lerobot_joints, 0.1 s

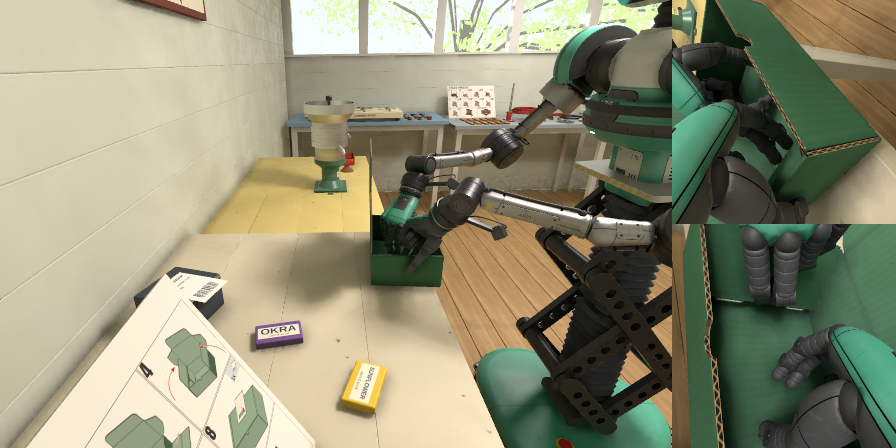R joints 37 15 -41 77 41 -62 -17, 533 -28 19, -4 -5 -100, 66 75 -6, 37, tips 15 21 125, 24 72 125, 6 73 126, -10 40 66, -21 39 60. L joints 31 28 -37 89 53 -59 -78, 542 107 45, 53 11 -84, 5 98 17, 42, tips 15 -21 124, 23 -82 126, 6 -74 125, -10 -41 62, -22 -40 56. Torso joints 306. Base. Camera 703 855 470, 0 -92 -40, -100 1 -1
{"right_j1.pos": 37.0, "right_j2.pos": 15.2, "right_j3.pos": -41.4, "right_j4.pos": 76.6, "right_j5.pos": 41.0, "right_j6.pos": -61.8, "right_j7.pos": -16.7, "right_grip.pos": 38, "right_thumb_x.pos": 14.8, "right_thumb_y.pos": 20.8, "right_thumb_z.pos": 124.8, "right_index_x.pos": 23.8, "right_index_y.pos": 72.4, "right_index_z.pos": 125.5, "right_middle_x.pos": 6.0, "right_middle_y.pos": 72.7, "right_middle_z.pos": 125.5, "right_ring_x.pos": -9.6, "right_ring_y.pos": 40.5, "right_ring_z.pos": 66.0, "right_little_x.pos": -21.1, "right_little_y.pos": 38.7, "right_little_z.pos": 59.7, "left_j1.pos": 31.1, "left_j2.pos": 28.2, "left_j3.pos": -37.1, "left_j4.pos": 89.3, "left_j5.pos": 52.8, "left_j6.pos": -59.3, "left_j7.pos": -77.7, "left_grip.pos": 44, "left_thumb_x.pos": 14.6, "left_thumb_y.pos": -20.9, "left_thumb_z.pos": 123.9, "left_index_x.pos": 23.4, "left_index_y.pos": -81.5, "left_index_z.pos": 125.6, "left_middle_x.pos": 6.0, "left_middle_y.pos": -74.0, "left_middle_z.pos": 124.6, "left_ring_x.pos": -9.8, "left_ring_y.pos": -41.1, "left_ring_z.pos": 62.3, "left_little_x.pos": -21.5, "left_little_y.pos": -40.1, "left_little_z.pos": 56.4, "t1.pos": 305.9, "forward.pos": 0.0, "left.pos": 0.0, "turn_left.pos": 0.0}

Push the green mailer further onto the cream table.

{"right_j1.pos": 37.3, "right_j2.pos": 14.4, "right_j3.pos": -42.4, "right_j4.pos": 73.3, "right_j5.pos": 40.5, "right_j6.pos": -62.2, "right_j7.pos": -17.2, "right_grip.pos": 44, "right_thumb_x.pos": 14.8, "right_thumb_y.pos": 20.8, "right_thumb_z.pos": 124.8, "right_index_x.pos": 24.9, "right_index_y.pos": 83.4, "right_index_z.pos": 126.7, "right_middle_x.pos": 6.0, "right_middle_y.pos": 71.9, "right_middle_z.pos": 126.3, "right_ring_x.pos": -9.7, "right_ring_y.pos": 40.7, "right_ring_z.pos": 65.4, "right_little_x.pos": -20.9, "right_little_y.pos": 38.6, "right_little_z.pos": 59.7, "left_j1.pos": 31.4, "left_j2.pos": 28.0, "left_j3.pos": -37.1, "left_j4.pos": 88.4, "left_j5.pos": 53.2, "left_j6.pos": -59.2, "left_j7.pos": -78.3, "left_grip.pos": 25, "left_thumb_x.pos": 16.6, "left_thumb_y.pos": -33.9, "left_thumb_z.pos": 121.9, "left_index_x.pos": 23.4, "left_index_y.pos": -75.5, "left_index_z.pos": 125.6, "left_middle_x.pos": 6.0, "left_middle_y.pos": -67.0, "left_middle_z.pos": 123.6, "left_ring_x.pos": -9.9, "left_ring_y.pos": -41.3, "left_ring_z.pos": 62.1, "left_little_x.pos": -21.2, "left_little_y.pos": -40.1, "left_little_z.pos": 56.4, "t1.pos": 305.1, "forward.pos": 0.1, "left.pos": 0.1, "turn_left.pos": 0.0}
